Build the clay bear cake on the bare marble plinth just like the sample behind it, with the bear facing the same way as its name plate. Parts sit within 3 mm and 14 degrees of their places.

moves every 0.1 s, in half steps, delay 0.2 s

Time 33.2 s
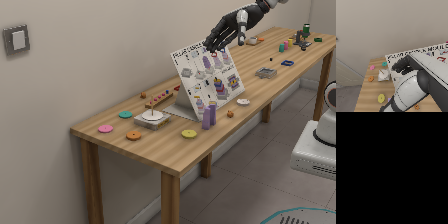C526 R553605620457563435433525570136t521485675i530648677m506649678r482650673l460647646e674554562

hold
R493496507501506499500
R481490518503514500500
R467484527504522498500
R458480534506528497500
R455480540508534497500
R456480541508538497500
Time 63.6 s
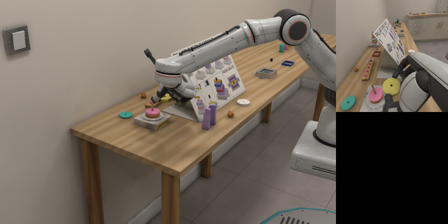C526 R497652601459578547575500567032t522530661i522603662m509563590r486560580l469560572e598577567

hold
hold
R488502516
R472506534500498500500
R464510543500496500500
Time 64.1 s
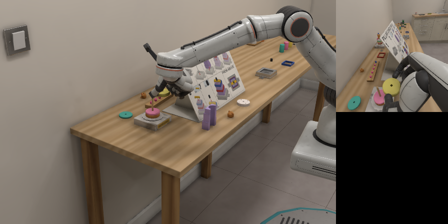C526 R495649604456578545571500570033t522529661i522603662m509564589r485561580l469560572e600575568

R465508541
R474508531500496503500
R484510520
R495510509
R500512503
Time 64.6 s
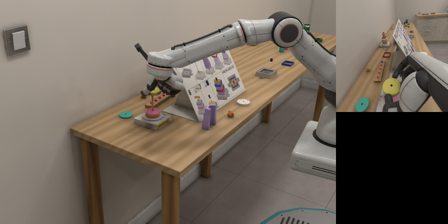C526 R486652613455578544570499571033t522529661i522603662m509564589r485561580l469560572e594581571

R503512500
R503514500
R503520500
R503530500
R503542500
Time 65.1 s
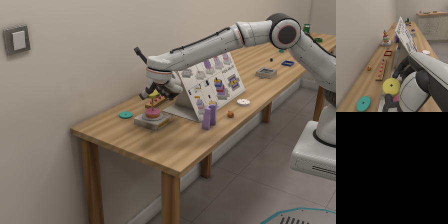C526 R485656614455577544569500572033t522529661i522603662m509564589r485561580l469560572e593582572

R503550500
R503546500
R503536500
R504524501
R504518501
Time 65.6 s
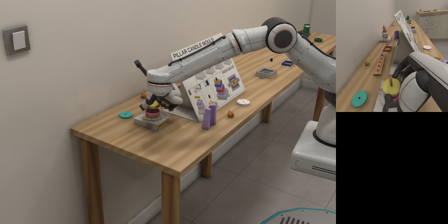C526 R485667614455577544570500572033t522529661i522603662m509564589r485561580l469560572e590586571

R503508500
R503502500499500499500
hold
hold
R503498500t500507499i501494499
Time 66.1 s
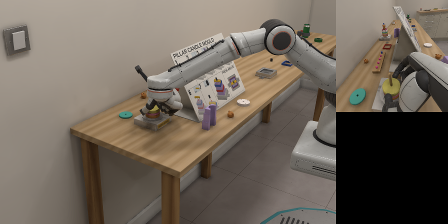C526 R485672614455577544569500572033t523530661i522603662m509564589r485561580l469560572e589587571

R504494498t500502500i500498500
R507490495t500500501i500500501
R510484495t499500502i500501503
R511472494t498499504i500502504
R511460491
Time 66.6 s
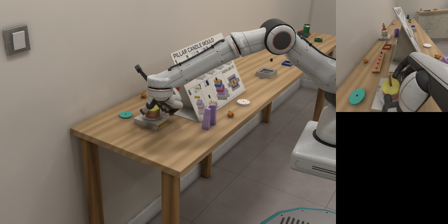C526 R485671613455578544569500572035t523528662i522604663m509564589r485561580l469560572e589586571

R519452485t500498502i499501501m500499505r500498503l500499502
R529448478m500499508r500497509l501497507
R532448475t500499500i499501500m500499508r500499507l501498505
R529456475t499499500m500500509r500499504l501498507
R516474485m500499508r500500503l500500504
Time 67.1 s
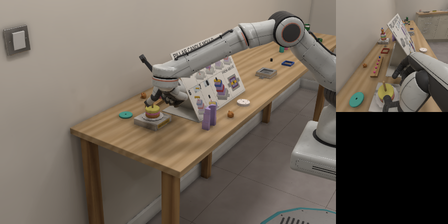C526 R490660609455578544569500572037t522527665i521606667m509563595r486558585l469557577e595580570

Rm500499506r500501504l500500502
Rm500499503r500500503l501500502
Rr500500503l501500502
Rm500500501
Rr500499502l500499502 B501504500
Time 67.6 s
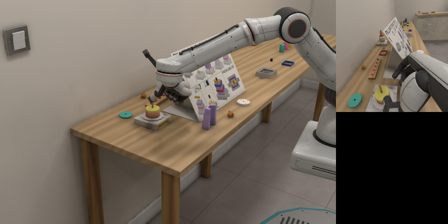C526 R493655606455578544569500572037t521526666i521607667m509562604r486558591l469557581e598576569

Rr500499502 B503511500
Rl501499501 B506520500
B508528500
B511535500
R503498500 B513541500
